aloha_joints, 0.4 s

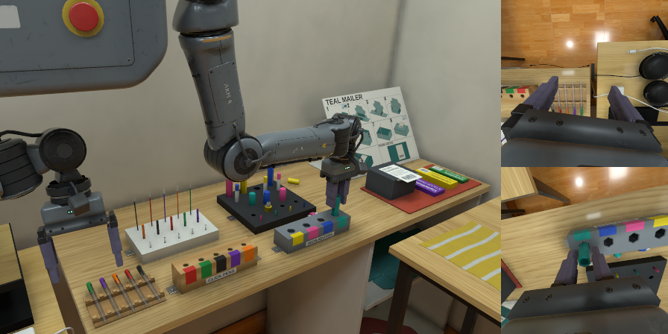R joints 2 6 80 86 -25 -93 -64, 149 -657 89, -1 0 -100, -16 99 0, 30. L joints -25 20 -68 127 -10 -101 76, -11 -13 170, -24 -6 -97, 4 100 -7, 94. Torso joints 584. Base. Camera -661 -22 624, 83 -38 -40, -41 -91 2
[-0.435, 0.356, -1.188, 2.216, -0.177, -1.763, 1.328, 1.00, 0.032, 0.109, 1.395, 1.501, -0.436, -1.619, -1.121, 0.32, 0.584, 0.000, 0.000, 0.000]

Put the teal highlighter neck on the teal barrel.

[-0.435, 0.356, -1.188, 2.216, -0.177, -1.763, 1.327, 1.00, 0.065, 0.102, 1.424, 1.578, -0.449, -1.702, -1.139, 0.39, 0.584, 0.000, 0.000, 0.000]
